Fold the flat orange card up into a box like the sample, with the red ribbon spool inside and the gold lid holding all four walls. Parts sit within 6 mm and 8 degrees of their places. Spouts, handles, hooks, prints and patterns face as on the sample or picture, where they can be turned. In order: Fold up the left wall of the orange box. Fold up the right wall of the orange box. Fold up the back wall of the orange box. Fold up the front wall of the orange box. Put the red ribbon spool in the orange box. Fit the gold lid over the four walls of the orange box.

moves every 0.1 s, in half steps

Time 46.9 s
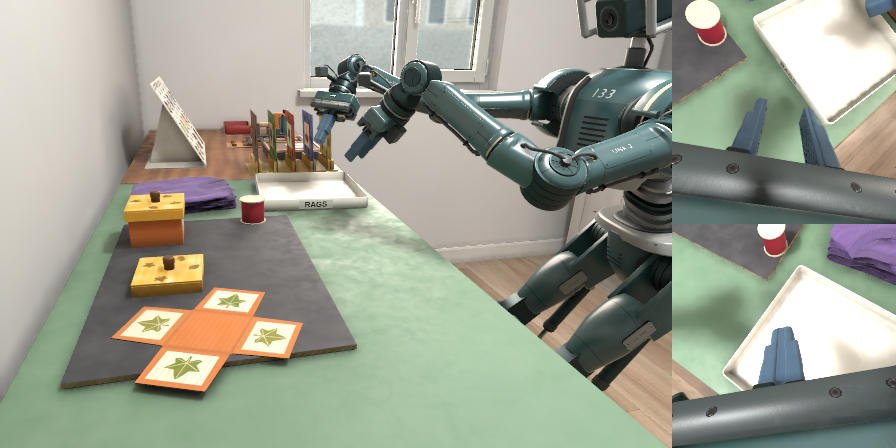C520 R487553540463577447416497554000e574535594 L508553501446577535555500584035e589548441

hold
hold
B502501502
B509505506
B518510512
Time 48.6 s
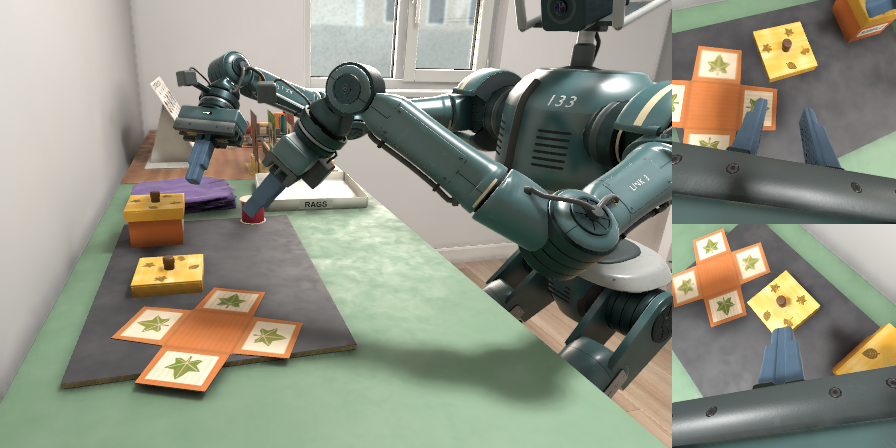C520 R437554434482577439403497526000e503535513 L469553403438577517526500597035e565548372

B549528535
B542525530
B535521525
B528516520
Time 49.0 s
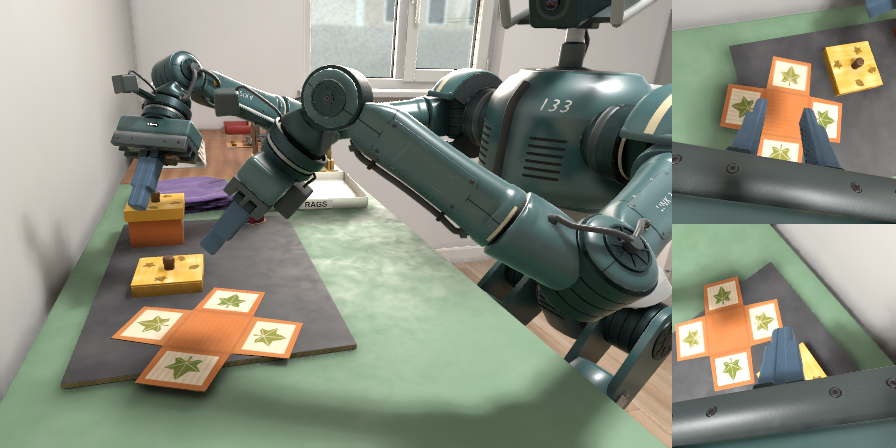C520 R429554401487577437401497517000e488535485 L464553373437577511517500599035e562548351

B520511514
B510505508
hold
hold
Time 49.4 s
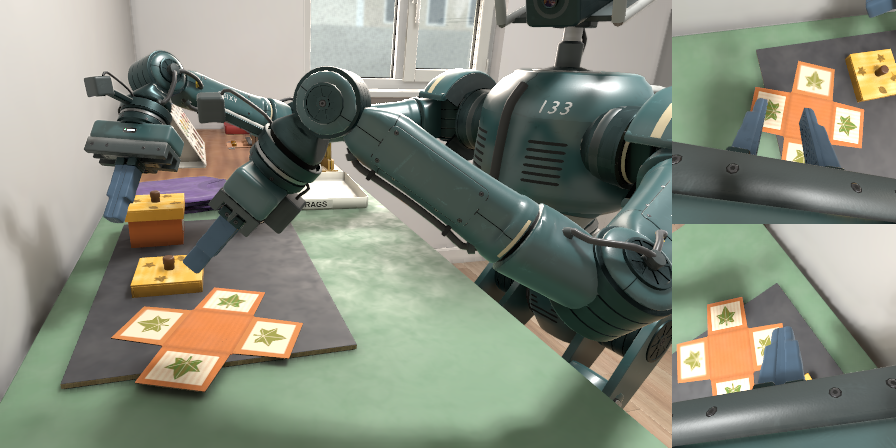C520 R428554391489577437401497514000e484535477 L463553364436577509514500599035e562548345

hold
hold
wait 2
E495509
E480531
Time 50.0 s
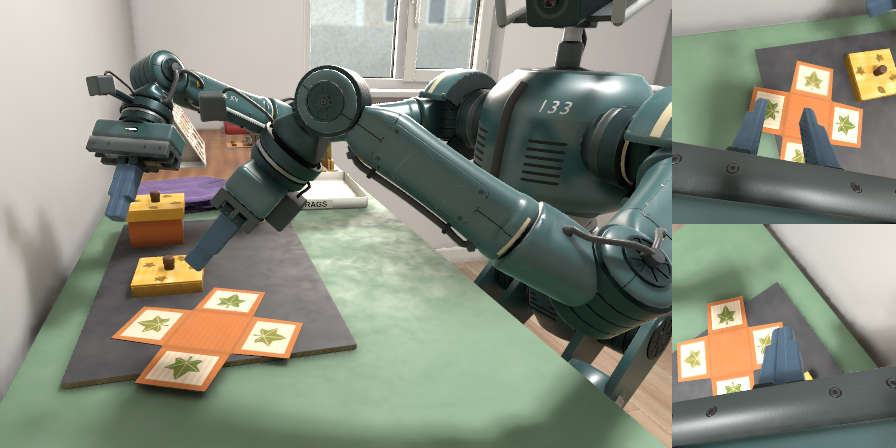C520 R428553392489577437401497514000e484535477 L463553365436577509514500599035e562548345

E462560
E449579
E451576
E466553
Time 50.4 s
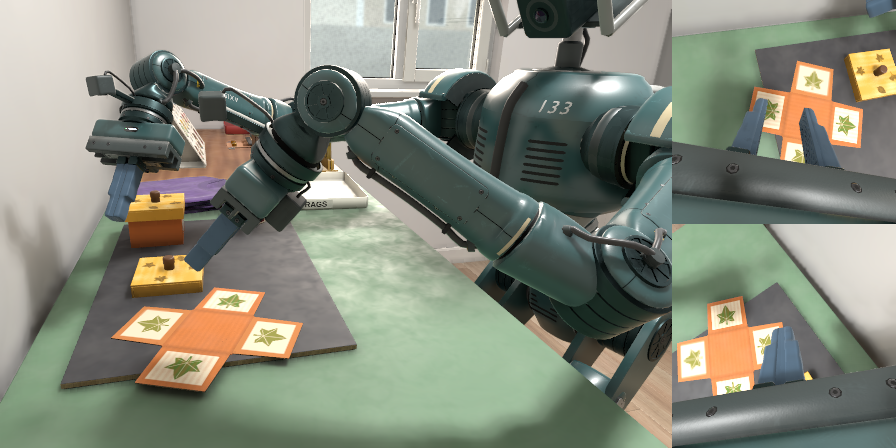C520 R428553391489577437401497514000e484535477 L463553364436577509514500599035e562548345

hold
hold
hold
hold
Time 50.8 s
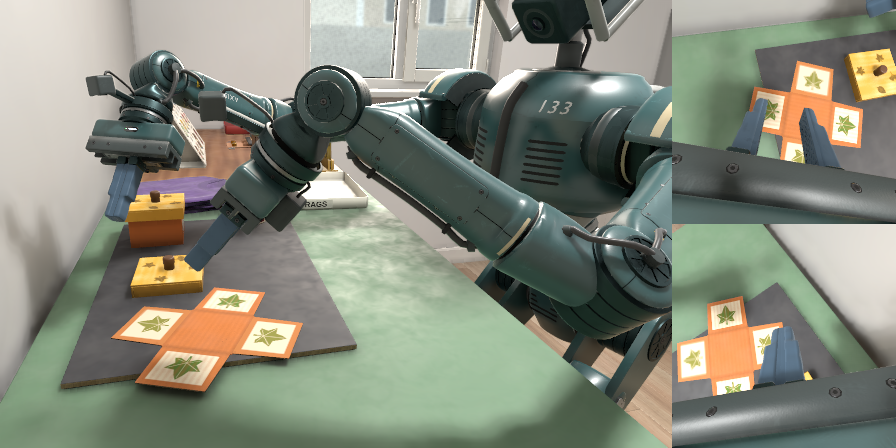C520 R428553391489577437401497514000e484535477 L463553364436577509514500599035e562548345

hold
hold
R498516499501500503500 L499518497
R497536496502500505500 L498538495
R496568494502500510500 L497570489
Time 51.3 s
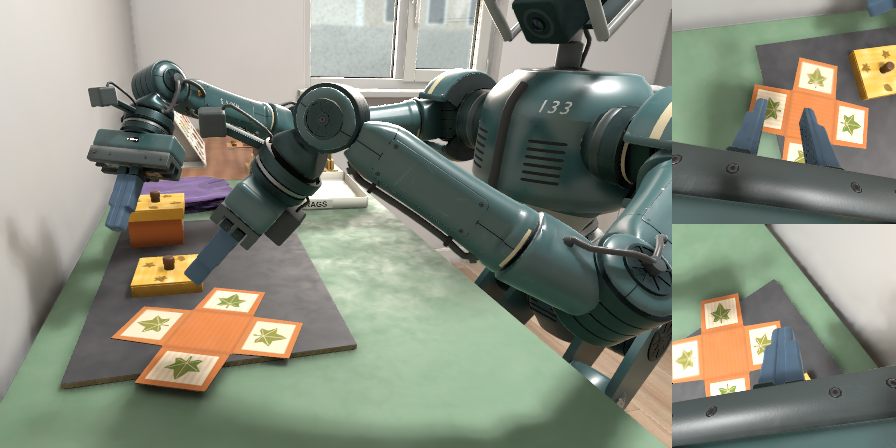C520 R428558391487577437401495514000e484537478 L463558364436577509514500599035e563550345

R496592491502500514500 L496592487
R494606490503502517500 L497608485502498501500
R494602490502502514500 L496606487
R497584492502500510500 L497588489
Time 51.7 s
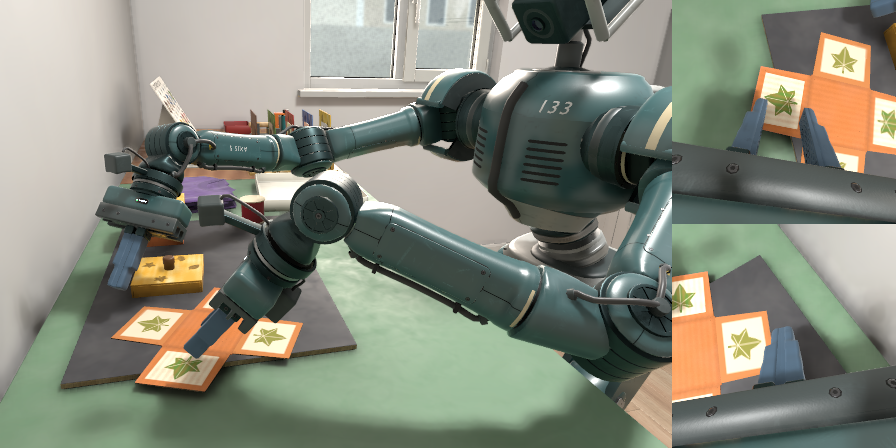C520 R426579389478576439402484514000e485548480 L462580361436576509513500599035e567560345

R500562496502500505500 L498566495
R502540496 L499544497
R503530499 L500530500
R500518500 L500526500
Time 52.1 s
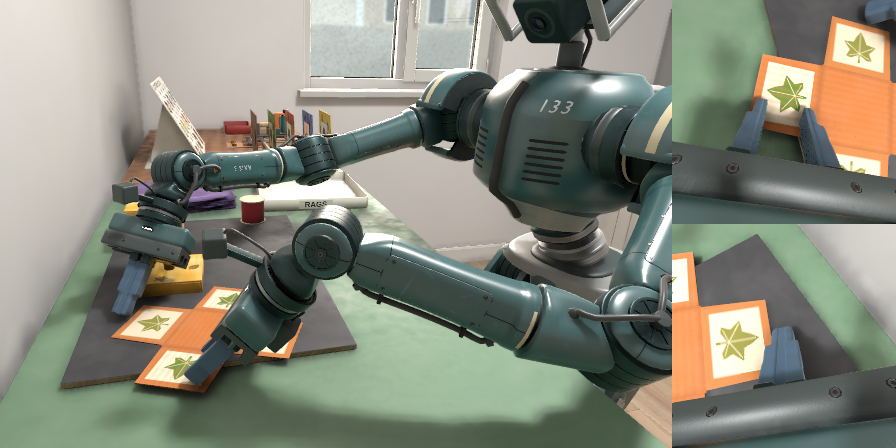C520 R427587388477576439403482514000e486552480 L462586360434575509514500599035e569564346

R497512501500500500500
hold
hold
R500508500 L500522500
R504504502 L500518500
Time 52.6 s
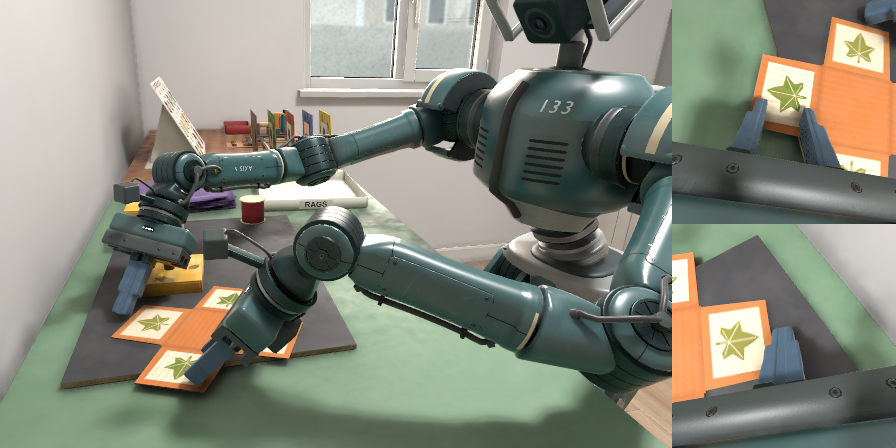C520 R427586388477575438403481514000e486552480 L462586360434575509513499599035e569564346

R509502500
R512500499
R508496497
R504492497
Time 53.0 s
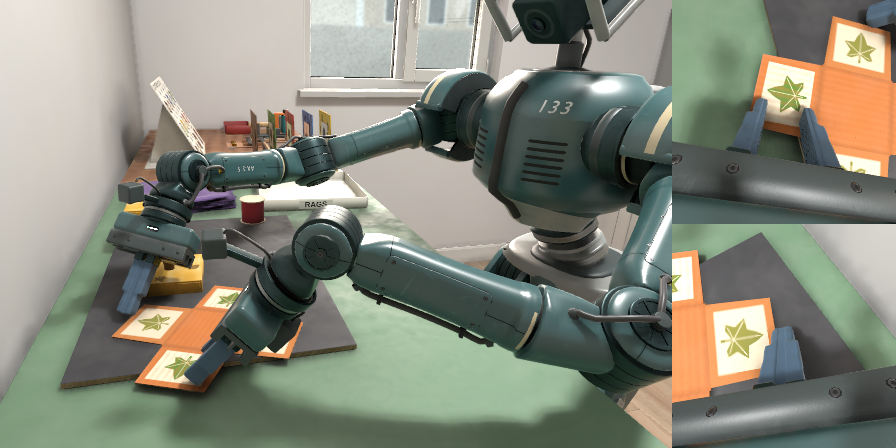C520 R429586389476576439403481515000e486553482 L462586360435575509514499599035e569564346

R504482497498500490500
R505472496497500483500
R512462495498500479500
R519456494497500480500
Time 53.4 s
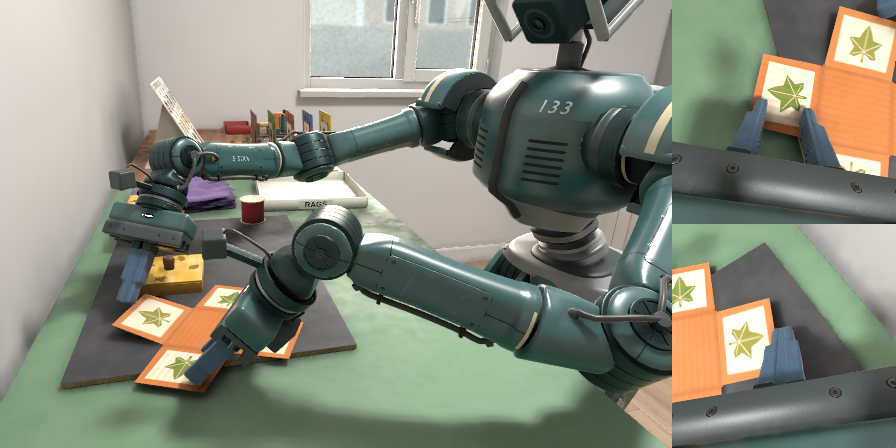C520 R429581389483577438402490515000e486550480 L462586360435575509514499599035e569564346

R533454492497500487500
R546456490
R561470486501498498500
R573490485
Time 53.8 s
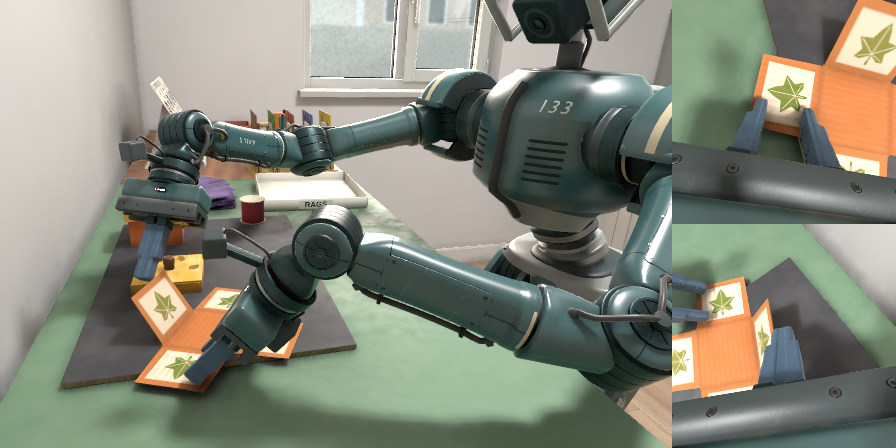C520 R438572387487577438401495515000e484548483 L462586360435575509514500599035e569564346

R576508487
R570522491e506532519
R561536491
R547544491
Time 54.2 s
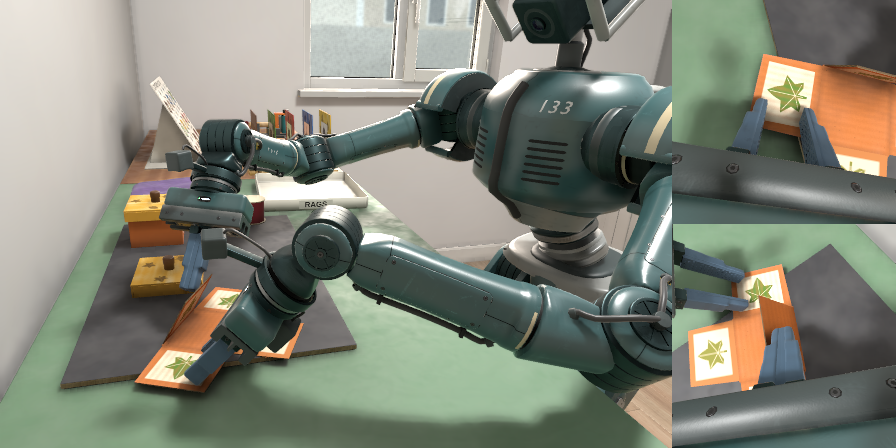C520 R453576385487577437401496515000e485554487 L462586360435575509514500599035e569564346

R532548494
R518542496
R507526499
hold
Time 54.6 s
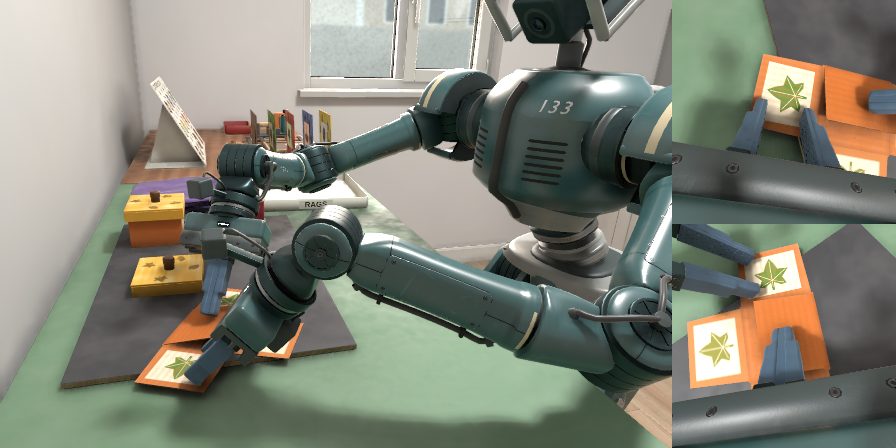C520 R458583384487577437401496515000e487558488 L462586360435575509514500599035e569564346

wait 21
R500506500501500498500
hold
R500504500
R498492499
R497472501
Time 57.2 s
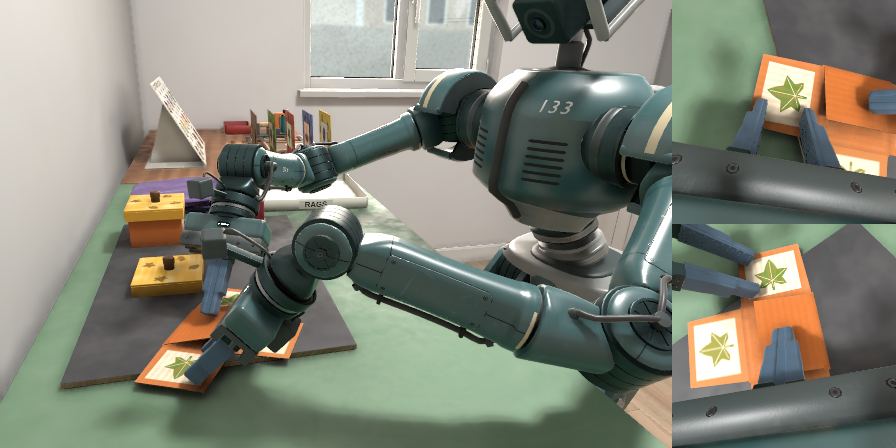C520 R458583384487577437401496515000e487558488 L462586361435575509514500599035e569564346

R493440501
R494418499
R518424496501500498500
R547444492500500496500
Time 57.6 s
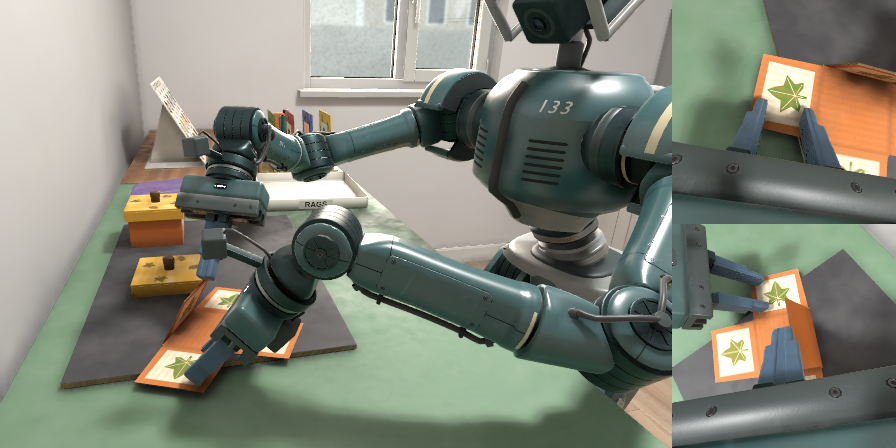C520 R459568384488577437401497515000e485551486 L462586361435575509514500599035e569564346

R551468492
R538484492499500497500
R521498495
hold
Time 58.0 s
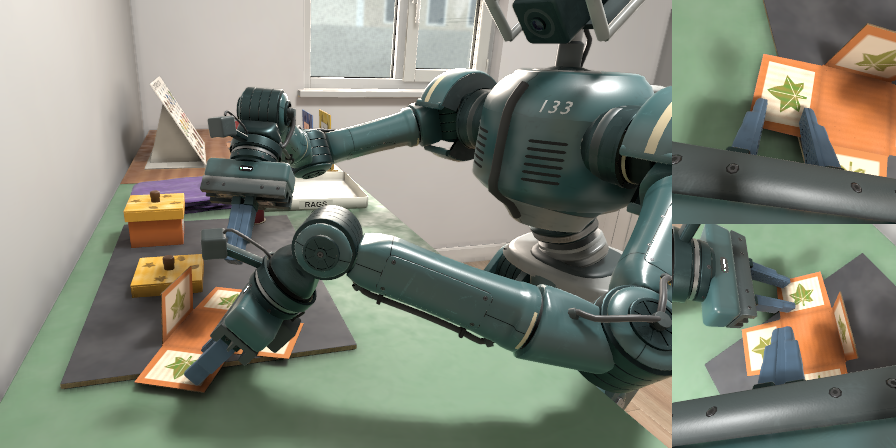C520 R467563383489577437401498515000e484550485 L462586361435575509514499599035e569564346

hold
hold
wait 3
R496504498
hold
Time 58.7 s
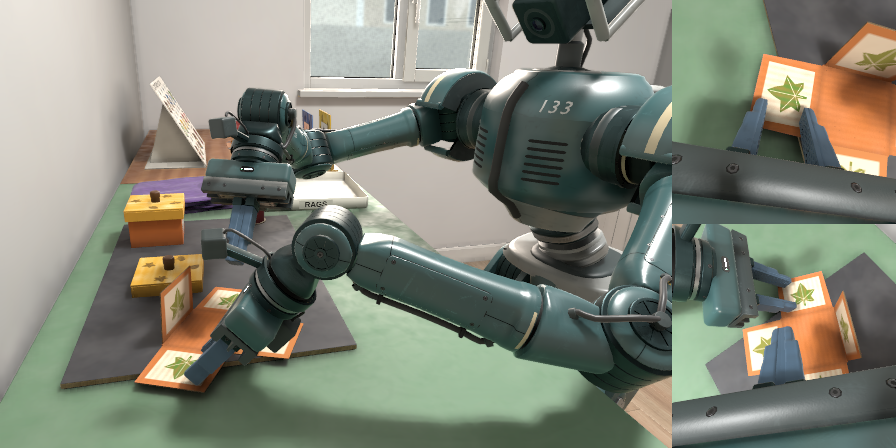C520 R467564383489577437401499515000e484550485 L462586361435575509514499599035e569564346

hold
hold
R509510500499500497500
R523522498501500494500
R545540496499500488500
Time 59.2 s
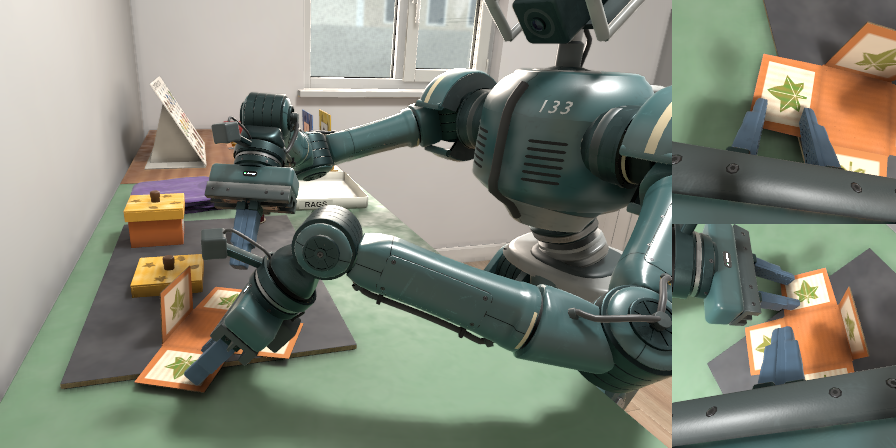C520 R469566383491577437401501515000e485552486 L462586361435575509514499599035e569564346

R564554493498500486500
R575564494497500485500
R575564494497500485500
R564564494498502486500
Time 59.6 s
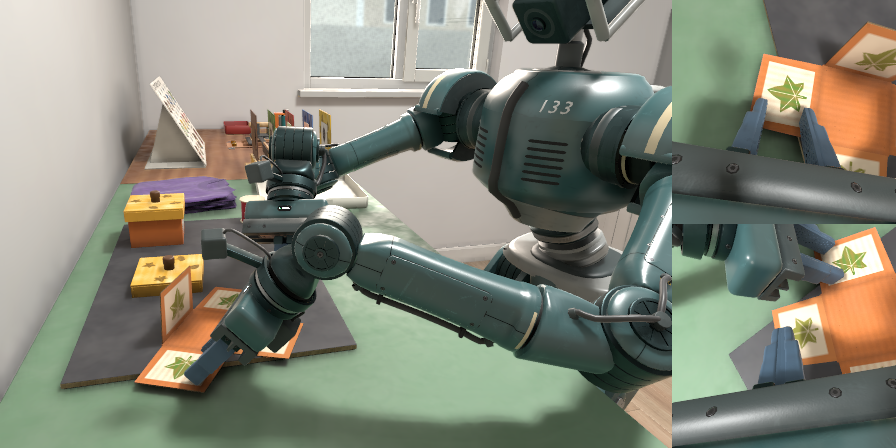C520 R484578381498576435402511515000e488560487 L462586361435575509514499599035e569564346

R546556494499502488500
R522544496
R503530499
R490516502
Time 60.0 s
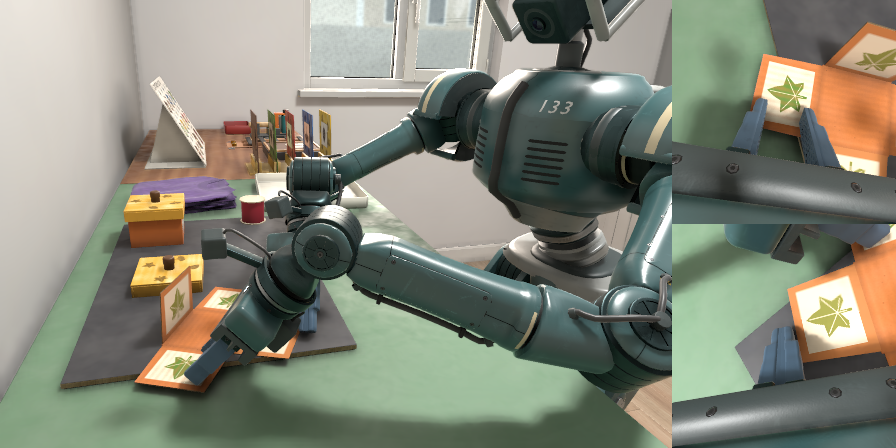C520 R490586381502576435403516516000e490566488 L462586361435575509514500599035e569564346

R486510502
R483508503
R483504503
R488502501 L501516498
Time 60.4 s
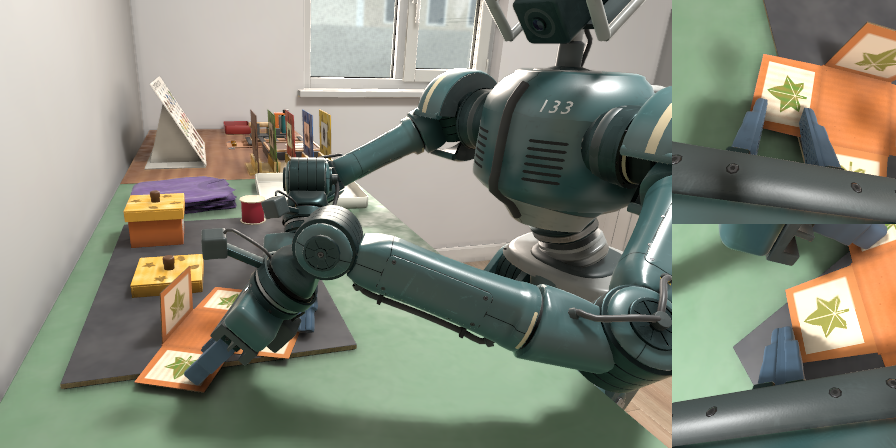C520 R489586381502576435403517515000e490566489 L462586361435575509513500599035e569564346

R491496500
R491486500502500510500
R489474499503500517500
R484464501504500522500
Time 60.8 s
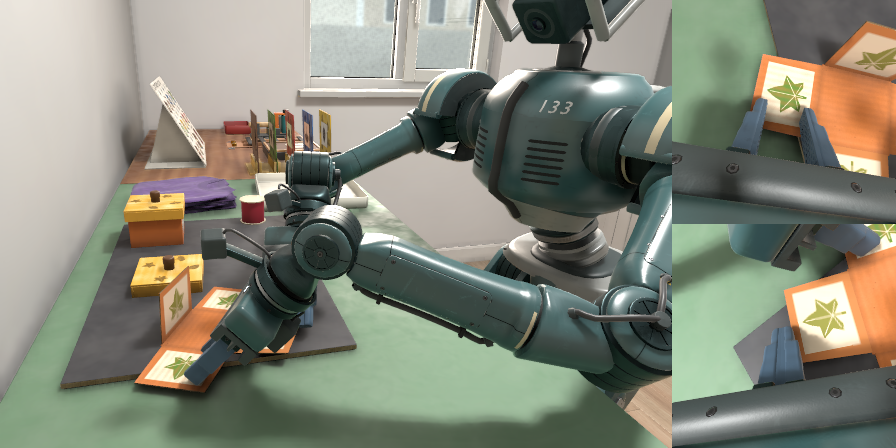C520 R489584381499577436402511515000e489564488 L462586360435575509513499599035e569564346

R477456502503500520500
R462452503503502513500
R448456505
R433470508
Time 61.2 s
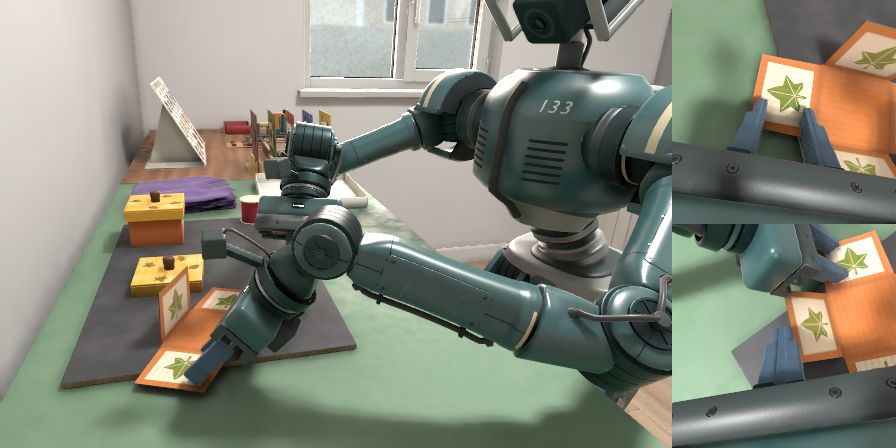C520 R484574382492577437401502516000e487557487 L462586360435575509513500599035e569564346

R420490511
R420506511499500502500
R425518511
R435534509
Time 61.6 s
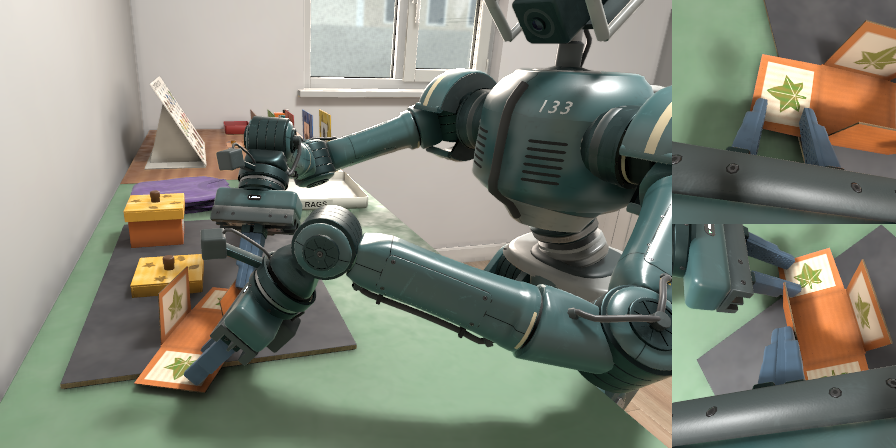C520 R468574384491577437401501516000e486555489 L462586360435575509513499599035e569564346

R447544507
R464548504
R479542502
R490526502
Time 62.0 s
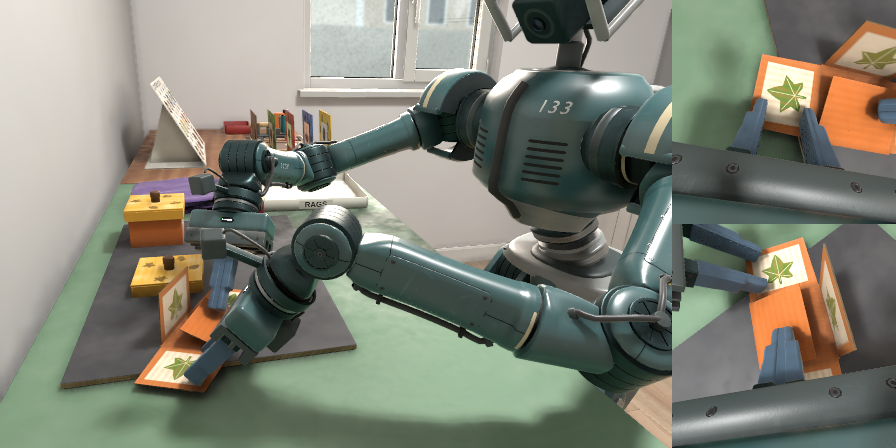C520 R460583385491577437401501516000e487558490 L462586360435575509513499599035e569564346

R496510500
hold
hold
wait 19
R497504501
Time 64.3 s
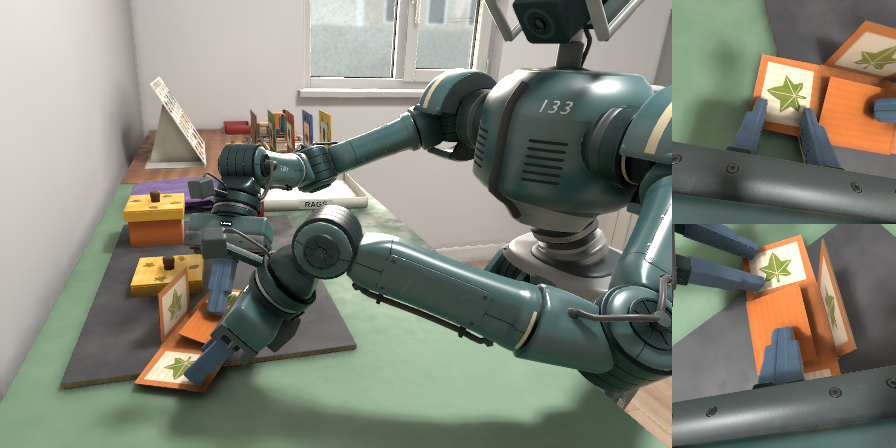C520 R460583385491577436401501516000e487558490 L462586360435575509513500599035e569564346

R500490500
R502468501
R505434498
R510414503503500499500
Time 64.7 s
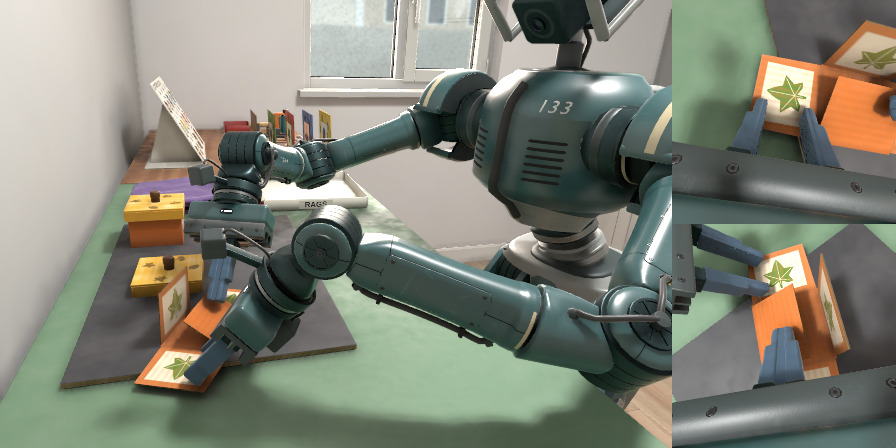C520 R460577386491577437401501516000e486555489 L462586360435575509513500599035e569564346

R508432524514500498500
R504468549529500497500
R501498564536500496500
R500508565535500498500
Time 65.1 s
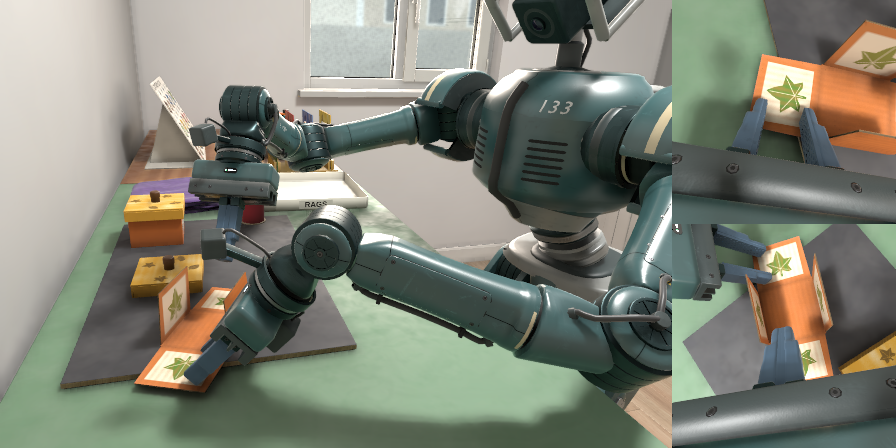C520 R462568394492586450401500516000e483547489 L462586360435575509513499599035e569564346

R500510552528500498500
R499506533519500498500
R499506515510500498500
hold
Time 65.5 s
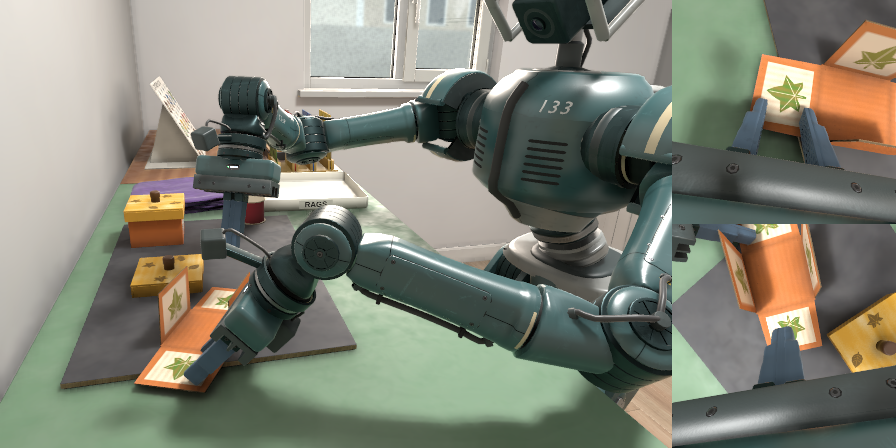C520 R462569402493593463401499516000e482544490 L462586360435575509513499599035e569564346

hold
R498500499
R498502499
R498506504505500503500
R500514509512500504500
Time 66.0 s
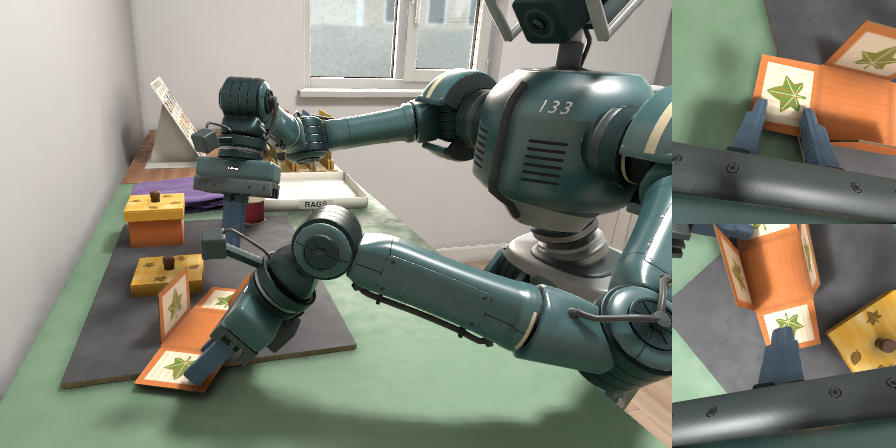C520 R462569403492594466401497516000e482544490 L462586360435575509513499599035e569564346

R501524516519500507500e501500489
R499534524526502511500e502502487
R501538530531504514500
R500538531533504515500
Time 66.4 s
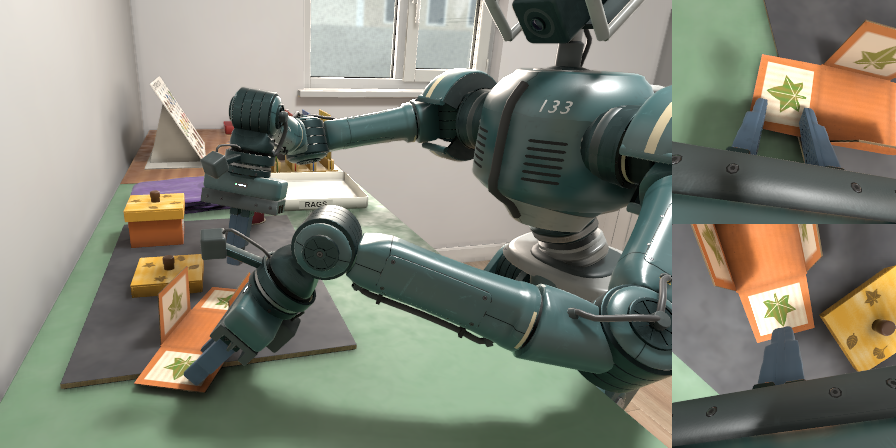C520 R462576408483597484402486516000e483543488 L462586360435575509513499599035e569564346

R500538531533502515500
R500540531533502515500
R501540525529502513500
R501538516522502509500
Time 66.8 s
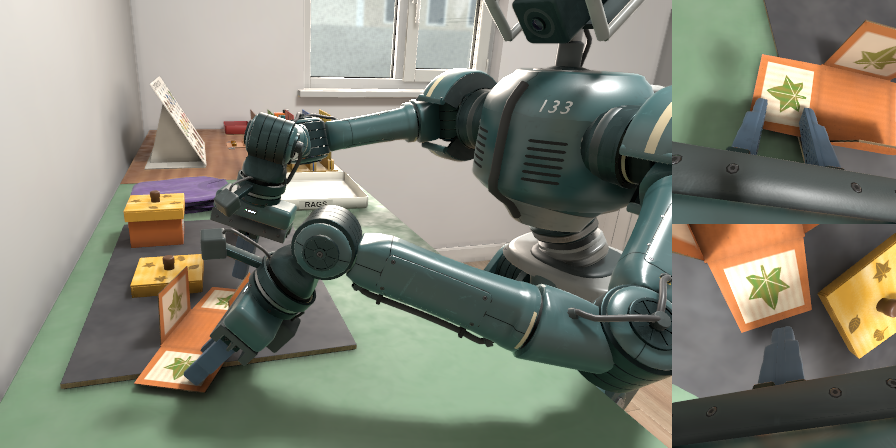C520 R462584414474596506405473513000e483543485 L462586360435575509513499599035e569564346

R500534509513502505500
R498530499
R498518490500500500500
R497510485
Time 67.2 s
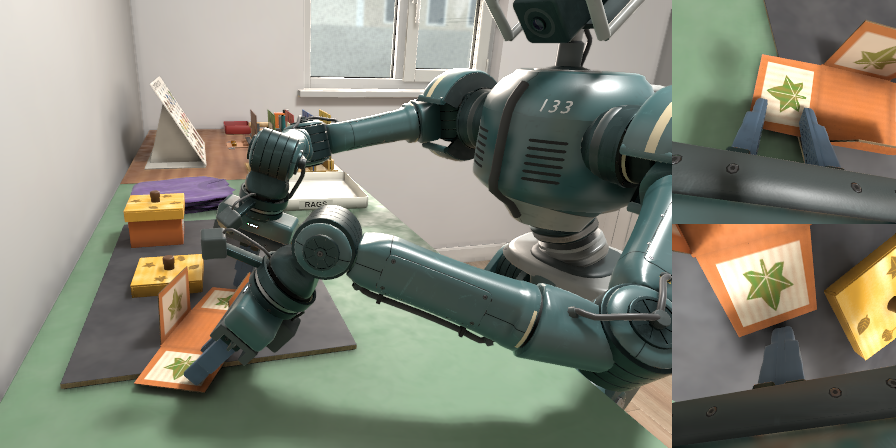C520 R462587415472596510405471513000e484544483 L462586360435575509513500599035e569564346

R497508485
R497506487
R499502493
R499496493
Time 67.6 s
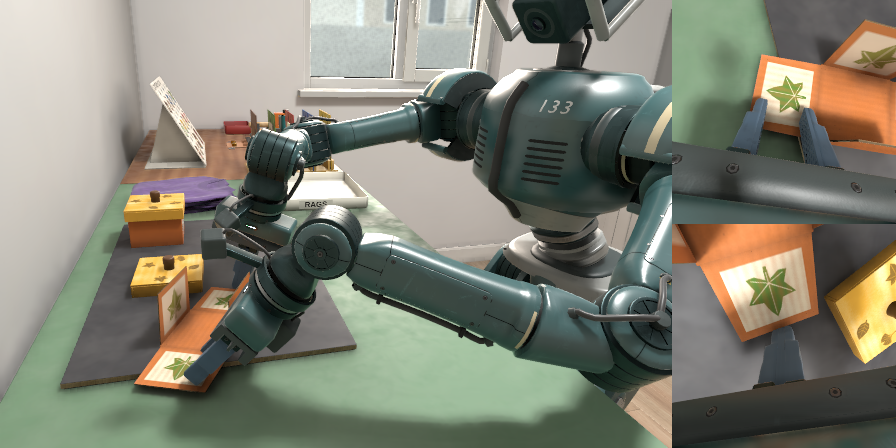C520 R462587413472596511405471513000e484544481 L462586360435575509513500599035e569564346

R499486493
R498474490e497478496
R499462484e497464489
R499456475e499460479
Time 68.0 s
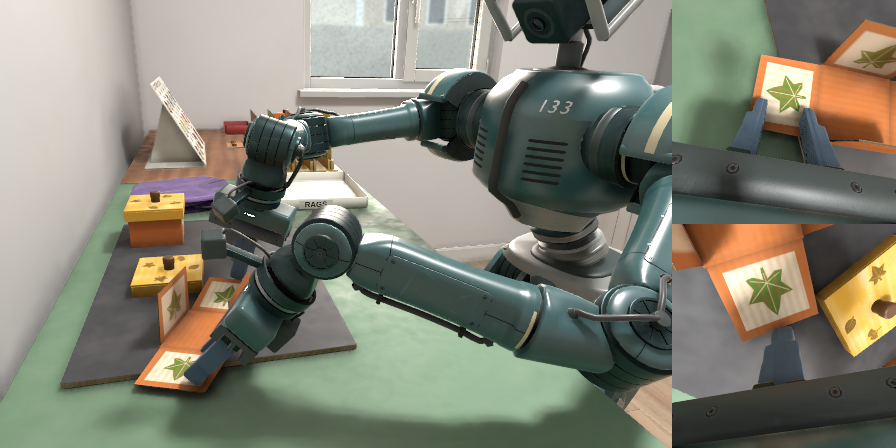C520 R462581412472596510405471513000e483540481 L462586360435575509513500599035e569564346

R497454462499498497500e504448466
R492454453503500495500e513450448
R492462442501500494500e520460434
R493476436497500492500e525478434
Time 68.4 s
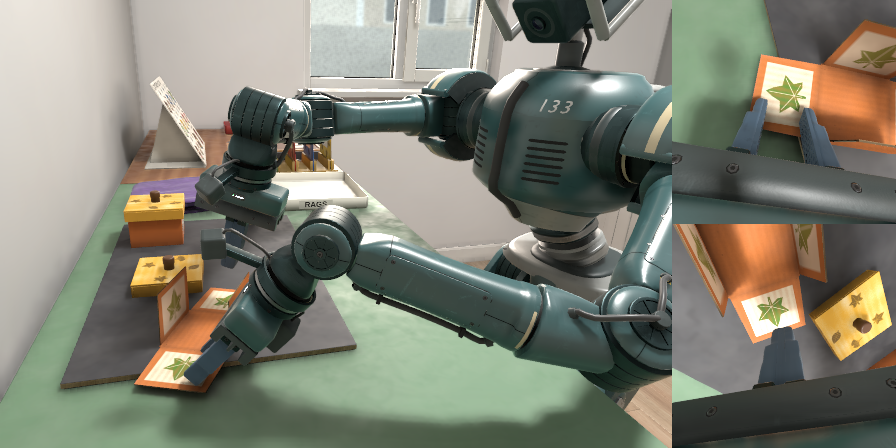C520 R461573402476596511404475513000e486531470 L462586360435575509513499599035e569563346

R489494434482498491500
R488508435469494491500
R489524443461492493500
R491534448461494493500
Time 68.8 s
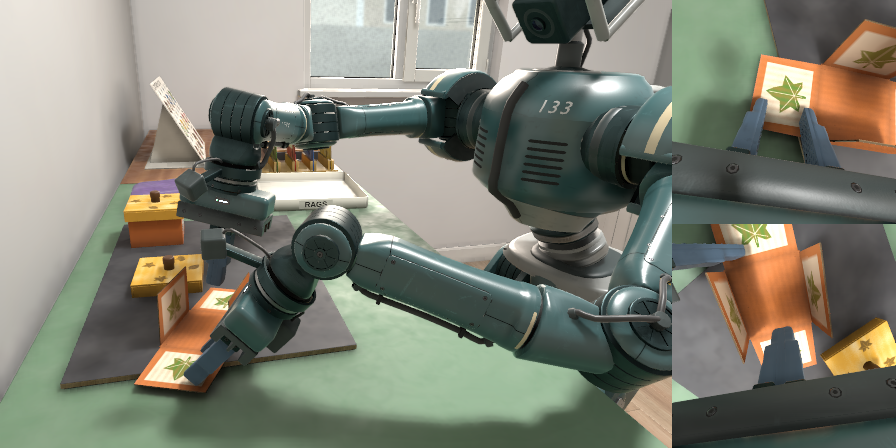C520 R459575389482598489402483513000e488532466 L462586360435575509513499599035e569564346

R492542458461494493500
R495546470459494492500
R498542490459496492500
R500534504459498492500
